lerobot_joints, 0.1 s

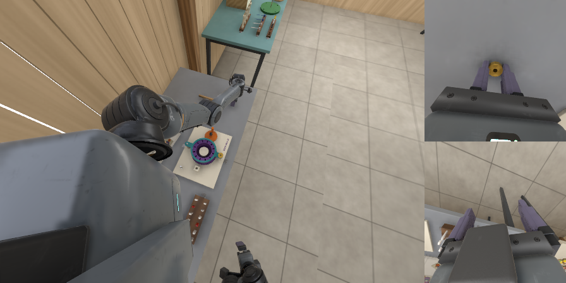R joints -29 7 -12 132 1 -103 13, 254 -196 122, 0 0 -100, 0 -100 0, 94. L joints 30 22 43 40 24 -75 85, 428 659 17, 0 1 -100, -41 -91 -1, 28. Torso joints 569. Base. Head 80 68. Camera 170 56 857, 6 37 -93, 98 -17 0
{"right_j1.pos": -28.8, "right_j2.pos": 7.0, "right_j3.pos": -12.0, "right_j4.pos": 132.2, "right_j5.pos": 1.2, "right_j6.pos": -102.7, "right_j7.pos": 12.7, "right_grip.pos": 100, "left_j1.pos": 30.4, "left_j2.pos": 22.5, "left_j3.pos": 43.2, "left_j4.pos": 40.0, "left_j5.pos": 24.4, "left_j6.pos": -74.9, "left_j7.pos": 84.6, "left_grip.pos": 30, "t1.pos": 569.0, "forward.pos": 0.0, "left.pos": 0.0, "turn_left.pos": 0.0, "pan.pos": 80.0, "tilt.pos": 68.1}

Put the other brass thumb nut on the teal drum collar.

{"right_j1.pos": -28.8, "right_j2.pos": 7.0, "right_j3.pos": -12.0, "right_j4.pos": 132.2, "right_j5.pos": 1.2, "right_j6.pos": -102.7, "right_j7.pos": 12.7, "right_grip.pos": 100, "left_j1.pos": 29.8, "left_j2.pos": 22.1, "left_j3.pos": 42.7, "left_j4.pos": 42.3, "left_j5.pos": 25.3, "left_j6.pos": -76.7, "left_j7.pos": 84.0, "left_grip.pos": 0, "t1.pos": 569.0, "forward.pos": 0.1, "left.pos": 0.0, "turn_left.pos": 0.0, "pan.pos": 80.0, "tilt.pos": 68.1}
